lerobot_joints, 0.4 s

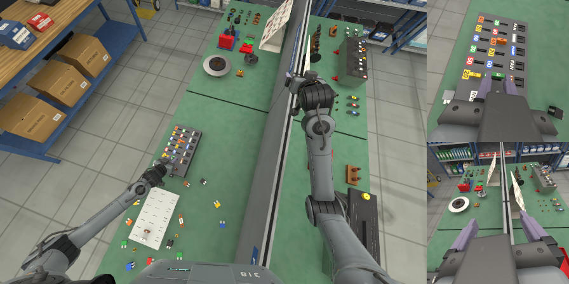R joints 25 20 -11 105 0 -70 20, 684 -314 512, 85 -19 -49, -16 -98 9, 94. L joints -6 42 -40 93 2 -23 42, 435 259 99, 67 -19 -72, -27 -96 0, 28. Torso joints 716. Base. Camera 216 3 973, 36 2 -93, 6 -100 0
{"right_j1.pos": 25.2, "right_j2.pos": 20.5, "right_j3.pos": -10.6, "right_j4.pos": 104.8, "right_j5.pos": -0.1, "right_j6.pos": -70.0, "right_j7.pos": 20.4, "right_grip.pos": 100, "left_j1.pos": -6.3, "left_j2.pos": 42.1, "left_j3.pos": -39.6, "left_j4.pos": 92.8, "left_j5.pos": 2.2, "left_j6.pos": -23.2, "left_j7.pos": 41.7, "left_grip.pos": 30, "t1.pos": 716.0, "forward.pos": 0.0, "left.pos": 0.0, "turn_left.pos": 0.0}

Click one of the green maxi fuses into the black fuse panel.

{"right_j1.pos": 25.2, "right_j2.pos": 20.4, "right_j3.pos": -10.6, "right_j4.pos": 104.8, "right_j5.pos": -0.2, "right_j6.pos": -70.0, "right_j7.pos": 20.4, "right_grip.pos": 100, "left_j1.pos": -6.0, "left_j2.pos": 41.0, "left_j3.pos": -40.1, "left_j4.pos": 90.7, "left_j5.pos": 2.7, "left_j6.pos": -22.1, "left_j7.pos": 40.9, "left_grip.pos": 0, "t1.pos": 716.0, "forward.pos": -0.1, "left.pos": 0.1, "turn_left.pos": 0.0}
